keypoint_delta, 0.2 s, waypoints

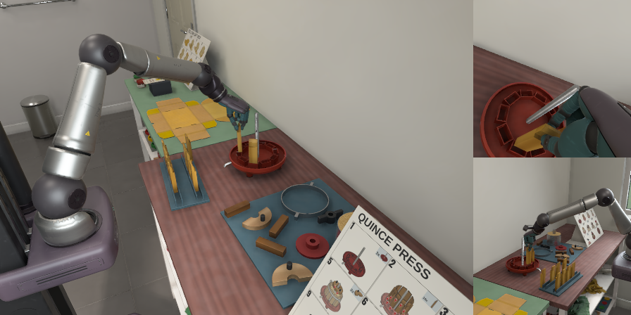R -19 570 1116, 2 100 0, 100 -2 1, 0, tips 15 38 124, 16 55 125, 7 45 63, -10 42 56, -22 42 51. Base. Camera 736, -3 53 85, 100 5 0

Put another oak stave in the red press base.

R499508498498500499498500499t502514495i502485494m500500500r500500500l501500500 B500500500
